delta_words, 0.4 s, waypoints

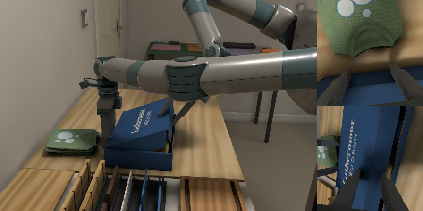R 44 425 956, -56 83 2, 83 56 -4, 44. L -161 518 961, -1 100 0, 6 1 100, 87. Base. Camera 557, 1 37 93, 100 -3 0

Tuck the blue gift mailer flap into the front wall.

R left 2 down 1 away 6 tipaway 0 close 1 L right 2 down 1 away 1 tipaway 0 close 1 B500500500
